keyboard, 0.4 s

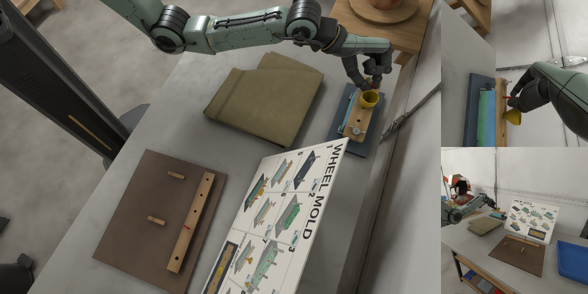R 332 611 428, 38 74 -56, 90 -15 40, 0, tips 20 44 149, 22 68 150, 8 53 78, -13 51 69. Base. Camera 714, -9 91 40, 99 10 0

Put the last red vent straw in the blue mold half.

> z6 thumb 0 -6 0 index 0 6 0 middle 0 0 5 ring 0 -1 6
